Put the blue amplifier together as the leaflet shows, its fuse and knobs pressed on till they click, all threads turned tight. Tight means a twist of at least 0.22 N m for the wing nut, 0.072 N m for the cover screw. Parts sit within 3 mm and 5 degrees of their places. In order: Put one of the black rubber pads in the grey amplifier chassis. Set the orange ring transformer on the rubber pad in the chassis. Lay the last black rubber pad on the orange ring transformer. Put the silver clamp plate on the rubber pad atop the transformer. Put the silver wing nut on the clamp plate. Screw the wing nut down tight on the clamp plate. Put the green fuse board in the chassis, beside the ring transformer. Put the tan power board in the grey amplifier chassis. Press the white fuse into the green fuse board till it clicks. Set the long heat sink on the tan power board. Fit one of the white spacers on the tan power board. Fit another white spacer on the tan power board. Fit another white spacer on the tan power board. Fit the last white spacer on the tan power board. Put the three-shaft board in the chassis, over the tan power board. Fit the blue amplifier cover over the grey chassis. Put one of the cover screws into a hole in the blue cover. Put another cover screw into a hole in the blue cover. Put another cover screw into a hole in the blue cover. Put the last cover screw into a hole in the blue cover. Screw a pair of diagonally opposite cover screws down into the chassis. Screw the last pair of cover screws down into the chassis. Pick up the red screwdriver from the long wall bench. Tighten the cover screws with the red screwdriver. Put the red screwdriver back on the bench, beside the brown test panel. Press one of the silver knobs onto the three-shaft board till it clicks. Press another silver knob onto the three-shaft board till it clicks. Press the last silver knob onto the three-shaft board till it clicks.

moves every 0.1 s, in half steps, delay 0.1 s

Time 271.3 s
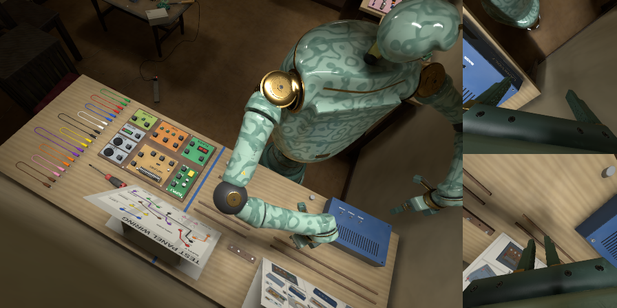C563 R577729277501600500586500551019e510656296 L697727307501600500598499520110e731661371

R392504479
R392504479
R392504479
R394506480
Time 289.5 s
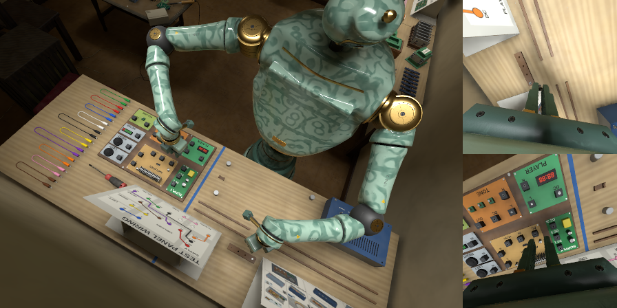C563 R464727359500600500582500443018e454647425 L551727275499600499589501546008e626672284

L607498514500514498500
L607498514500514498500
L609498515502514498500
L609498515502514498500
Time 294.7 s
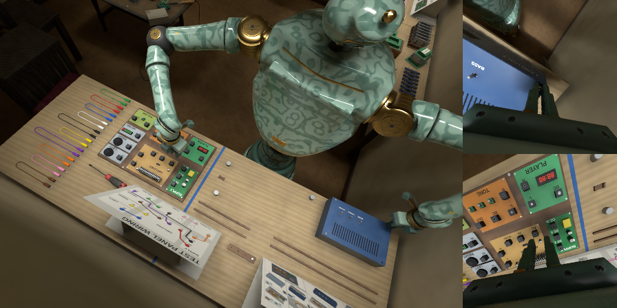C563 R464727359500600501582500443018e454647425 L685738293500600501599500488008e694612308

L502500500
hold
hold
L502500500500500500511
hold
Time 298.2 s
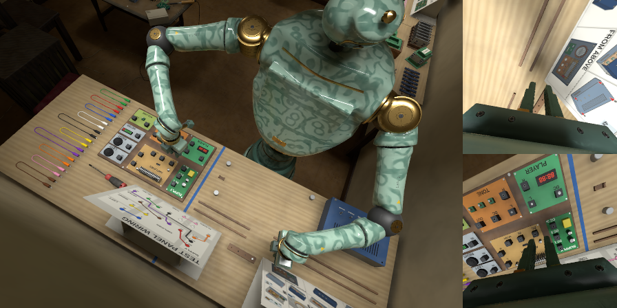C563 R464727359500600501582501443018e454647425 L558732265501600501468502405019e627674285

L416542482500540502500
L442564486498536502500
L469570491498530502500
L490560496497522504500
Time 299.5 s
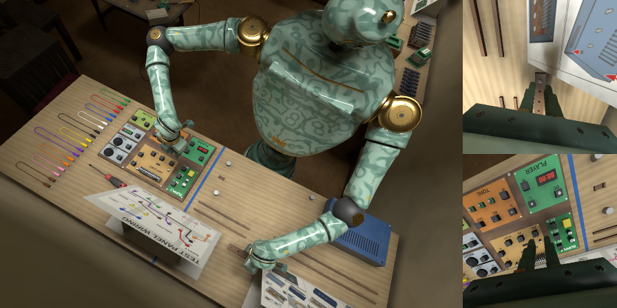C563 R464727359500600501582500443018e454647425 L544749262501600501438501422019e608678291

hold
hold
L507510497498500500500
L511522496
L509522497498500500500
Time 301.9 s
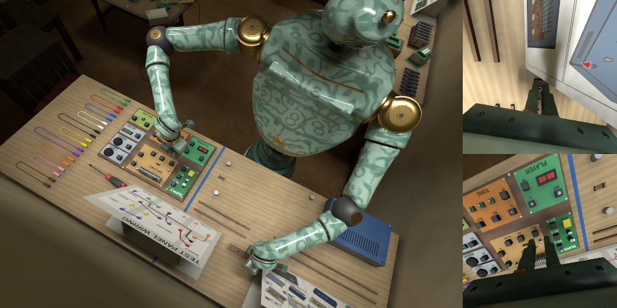C563 R464727359500600501582500443018e454647425 L545753261501600499438500422008e608679292

L502490500
L504476503
L508460514
L513446529
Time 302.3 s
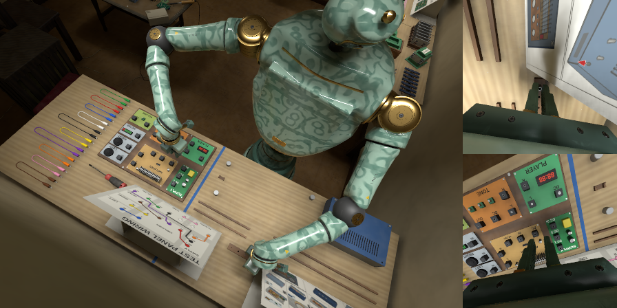C563 R464727359500600501582500443018e454647425 L546750262500600499438500422008e611679290

L528442551
L538446572
L544452585
L548456587503498496500
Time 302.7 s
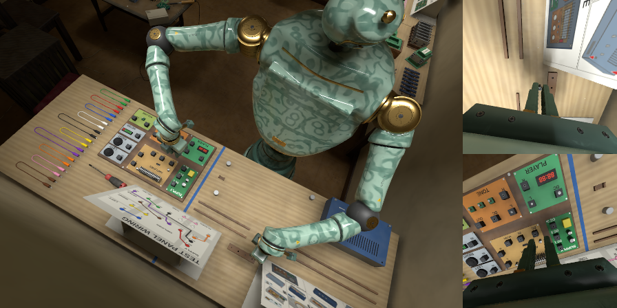C563 R464727359500600501582500443018e454647425 L552738274500600498438498422008e625679288

L545462583
L540466576
L532472560
L525480545
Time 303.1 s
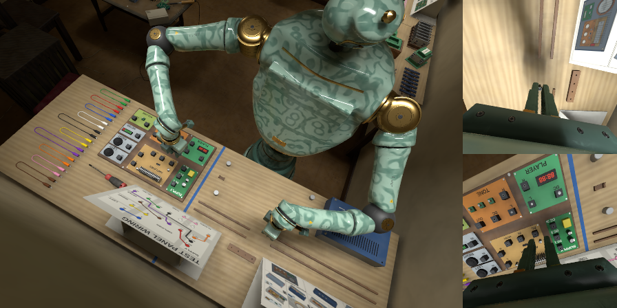C563 R464727359500600501582500443018e454647425 L561730290500600499439499421008e633677287

L512490524
L505496509
hold
hold
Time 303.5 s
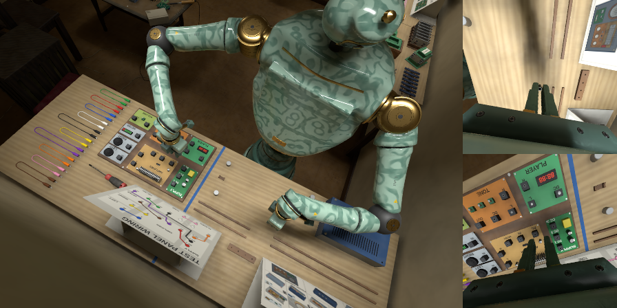C563 R464727359500600501582500443018e454647425 L563728294501600499439500421008e634676286

hold
B500500506
B500501516
B500502527
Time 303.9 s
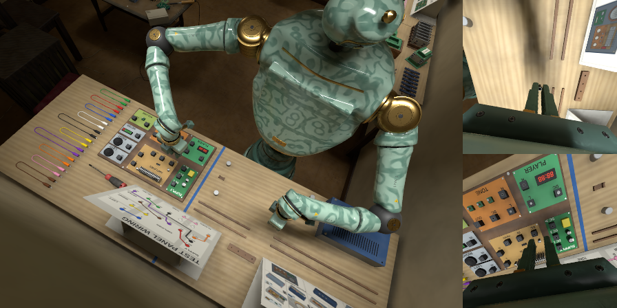C563 R465727356500600500583500445018e453647422 L565728294501600499440500420008e637676287

B501503539
B501503549
B501503558
B501504566
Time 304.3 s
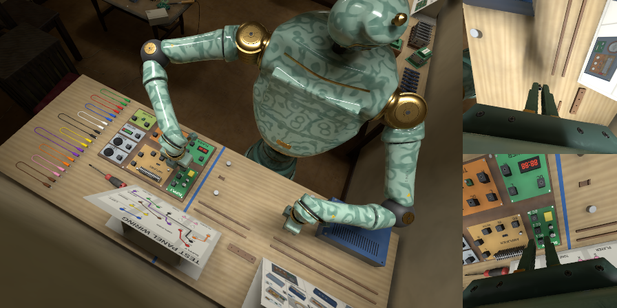C563 R472727338500600501590500457018e451647402 L580728291501600500452500412008e652676294

B501505572
B500505576
B500505579
B501505579
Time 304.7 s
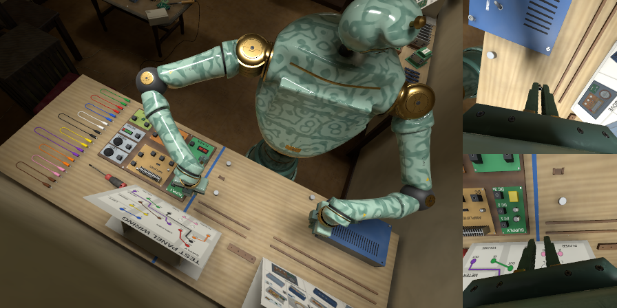C563 R489727313500600501598500478018e455647370 L605728291501600500473500404008e674676310

B501505578
B501505575
B501505570
B501505564
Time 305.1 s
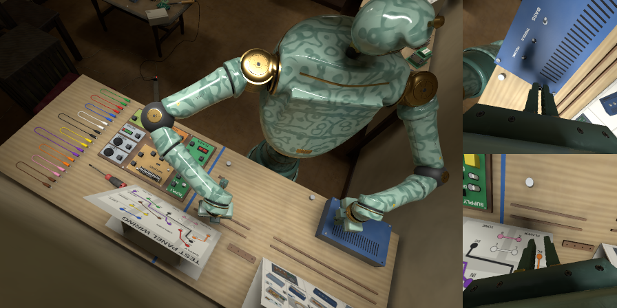C563 R511727292500600501600500500018e465647340 L629728296501600500495500400008e692676330

B501504556
B500503546
B500502536
B501501524
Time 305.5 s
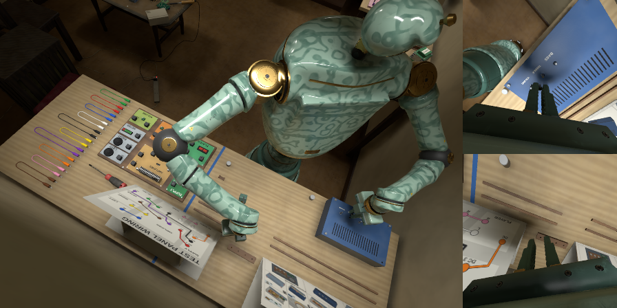C563 R527727281499600500599501514018e475647322 L644728302501600500509500400008e701676345

B500501512
hold
hold
hold
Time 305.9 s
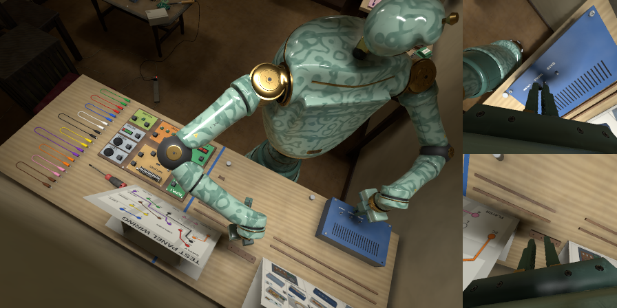C563 R530727280499600500599500517018e476647320 L646728304501600500511500401008e702676347

L500500500
hold
hold
L502498498
L510498479
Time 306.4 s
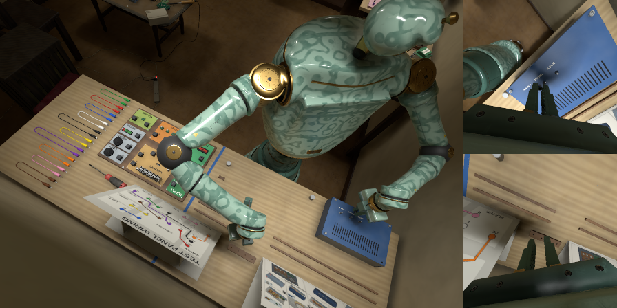C563 R530727280500600500599500517018e476647320 L646728303501600500511500401008e702676347

L520496457
L532494432
L539492415
L542492408
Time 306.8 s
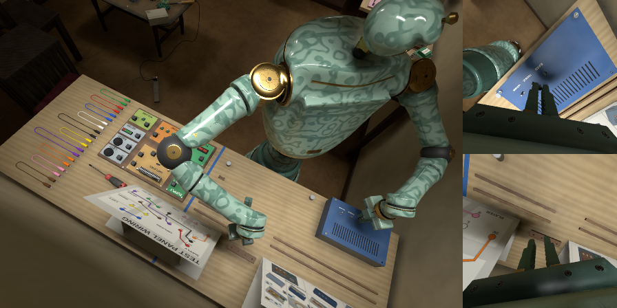C563 R530727280500600500599500517018e476647320 L651727292501600501511501401008e700674343

L545492404
L545492404
L542494406
L539506413
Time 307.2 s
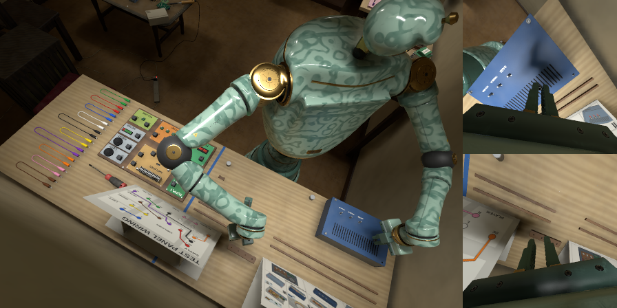C563 R530727280499600500599500517018e476647320 L660726272501600502511502401008e693670333

L535518425496500499500
L522530453
L510534477
L503524494
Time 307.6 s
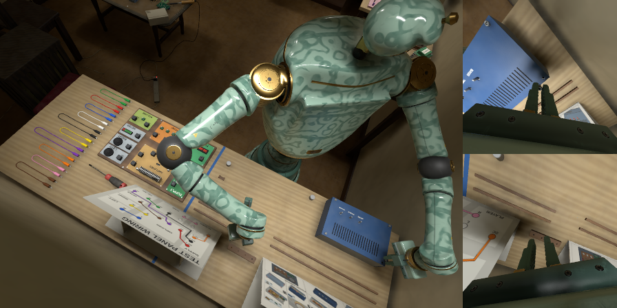C563 R530727280499600500599500517018e476647320 L666731259501600501511501401008e684669328

L502508500
hold
hold
L504504501
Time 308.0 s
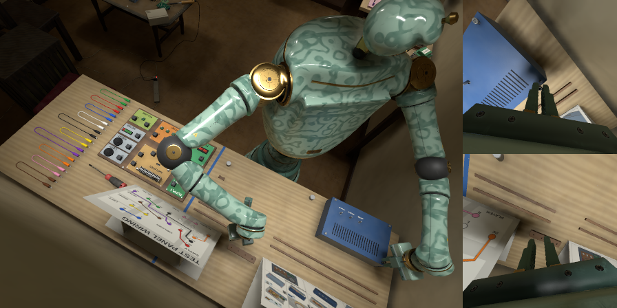C563 R530727280500600500599500517018e476647320 L666733258501600500511500401008e684669328

L510508502
L508510503
L502508502
L500508500
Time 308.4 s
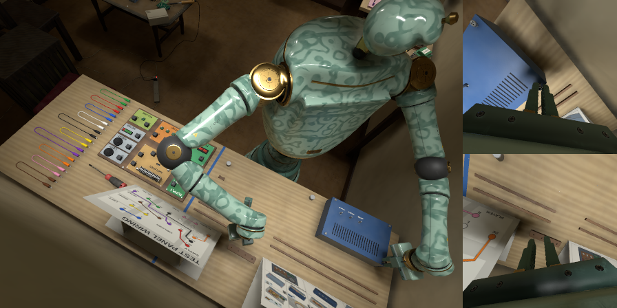C563 R530727280500600500599500517018e476647320 L668735259501600500511500401008e684670328

L500506500
L500506502
L500506502
hold
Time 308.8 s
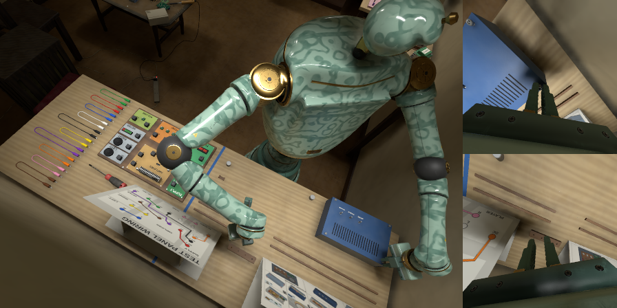C563 R530727280500600500599500517018e476647320 L668736259501600500511500401008e684670328

hold
hold
L500504500
L500506500
L500504502
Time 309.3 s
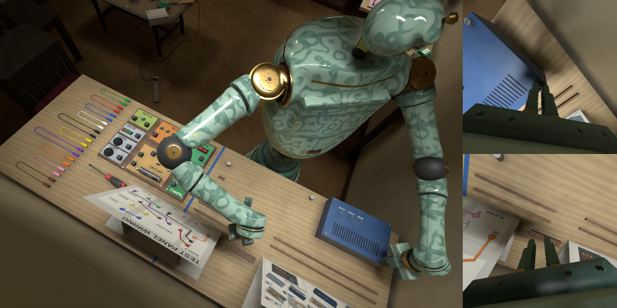C563 R530727280500600500599500517018e476647320 L668737259501600500511500401008e683670328

L500502502
hold
hold
R523500508500472500497 L500502500500500500510
R544500518500444500500
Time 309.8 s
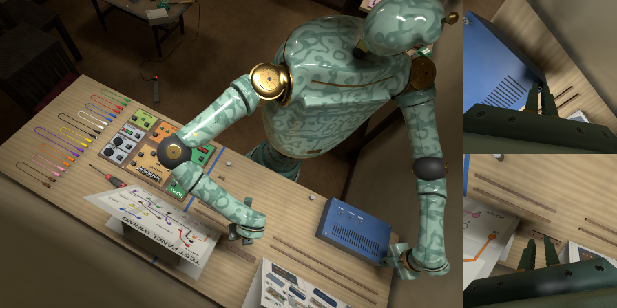C563 R530727280500600500598500519017e477648319 L668737259501600500511500401010e683670328

R557500522500430500500
R559502522500426500500 L502496502
R561502523500422500500 L500484502500492500500
R561502523500422500500 L500472502500478500500
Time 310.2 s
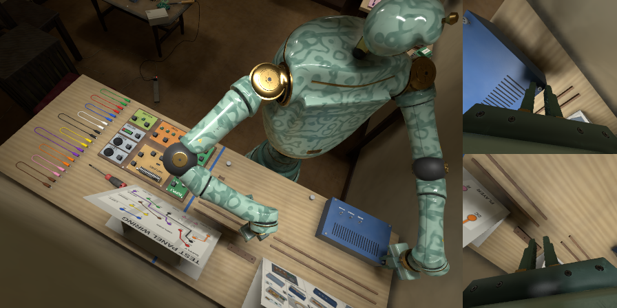C563 R542728284500600500575500566015e483651314 L668737259501600500512500401018e684670328

R561500525500422500500 L500476500500456500500
R561500525500424500500 L500488500500434502500
R561502523500424500500 L500494500500424502500
R561502523500424498500 L500496502500424500500
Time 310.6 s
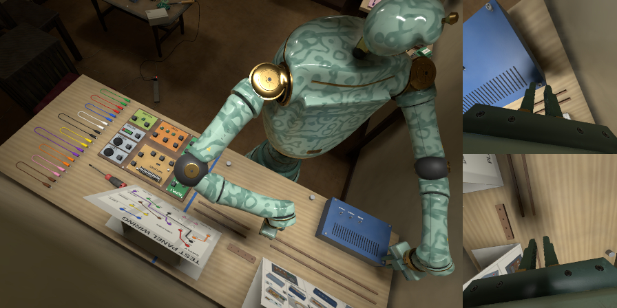C563 R556728289499600500527500596015e491655309 L668733259501600500548500412018e685670328

R561500525500422498500 L500496502502424500500
R561500525500422500500 L500494502500424500500
R561500523500422500500 L500494500500422500500
R561502523500424500500 L500496500500422500500
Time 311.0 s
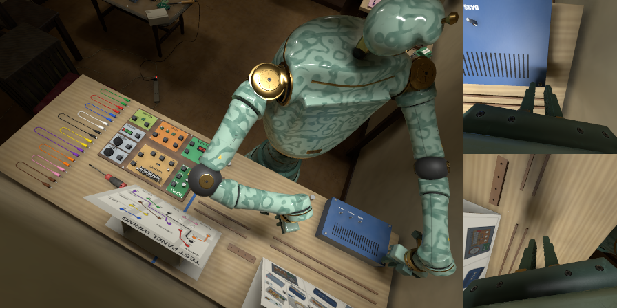C563 R569729294499600501469499595015e501658304 L668732259501600500588499452018e684670328

R561502523498424500500 L498494500500424502500
R561500525500424498500 L498494502500424500500
R561500525500422498500 L500494502500424500500
R561500523500422500500 L500496500500424500500
